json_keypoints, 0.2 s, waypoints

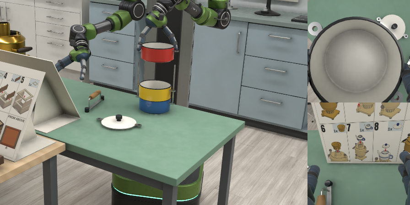R 490 -349 142, 79 -21 -57, -27 -96 -1, 126, tips 0 -75 146, 12 74 147, -12 74 147. L 418 13 270, 34 12 -93, 34 -94 0, 126, tips 0 75 144, 12 -78 143, -12 -77 143. Base. Camera 2219 285 670, -93 -14 -33, -17 98 5
{"right": {"points": [395.1, -323.5, 210.5, 509.4, -278.9, 142.1, 470.3, -419.7, 141.1], "thumb": [0.0, -74.9, 145.6], "index": [11.5, 73.6, 146.7], "middle": [-11.5, 73.6, 146.7]}, "left": {"points": [376.9, -1.9, 382.0, 442.4, -56.0, 270.2, 393.0, 81.5, 270.1], "thumb": [0.0, 75.0, 144.1], "index": [11.5, -78.0, 143.5], "middle": [-11.5, -76.8, 143.4]}, "base": [0.0, 0.0, 0.000]}

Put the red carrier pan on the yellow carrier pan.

{"right": {"points": [394.9, -323.5, 210.4, 509.3, -279.0, 142.1, 470.2, -419.7, 141.1]}, "left": {"points": [376.0, -1.4, 353.6, 440.0, -54.2, 242.1, 393.7, 78.2, 241.0], "thumb": [0.0, 39.1, 151.3], "index": [11.5, -47.2, 151.4], "middle": [-11.5, -53.1, 150.7]}, "base": [0.1, -0.1, 0.000]}
